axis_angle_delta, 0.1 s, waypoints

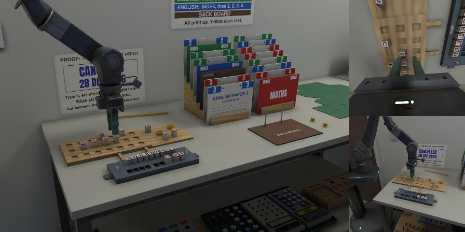R 522 -213 917, -1 0 -100, -40 -92 1, 31. Base. Camera -112 -1001 1343, 72 60 -36, 64 -77 0

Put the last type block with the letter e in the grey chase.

position: -0.2 2.5 -0.2; rotation: 0.40 -0.23 -0.89 0.6
base: 0.0 0.0 0.0
